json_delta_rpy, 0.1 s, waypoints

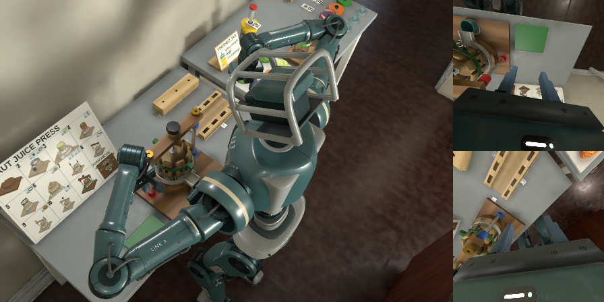R 294 -259 308, 1 1 -100, -60 -80 -1, 63. L 291 280 285, 1 0 -100, 12 99 0, 46. Base. Camera -175 659 1395, 26 -50 -82, -80 -59 11

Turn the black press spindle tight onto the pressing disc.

{"right": {"position": {"x": -5.6, "y": -23.9, "z": -4.6}, "rotation": {"roll": -0.5, "pitch": 0.1, "yaw": 0.4}}, "left": {"position": {"x": -0.1, "y": 0.6, "z": -0.2}, "rotation": {"roll": -0.1, "pitch": 0.3, "yaw": 0.6}}, "base": {"forward": -0.4, "left": 0.2, "turn_left": 0.0}}
